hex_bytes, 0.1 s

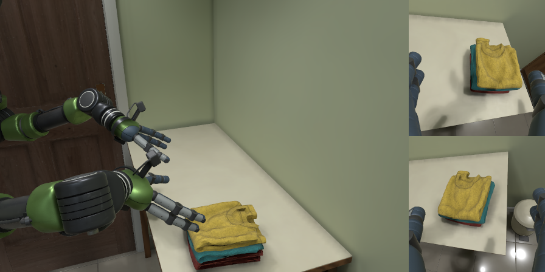R -62 382 555, 68 56 48, 50 14 -86, 126, tips 0 -75 146, 12 74 147, -12 74 147. L -119 382 794, 83 56 2, 12 -14 -98, 126, tips 0 75 146, 12 -74 147, -12 -74 147. Base. Camera 649, -1 40 92, 100 2 0

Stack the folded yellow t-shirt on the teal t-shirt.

done
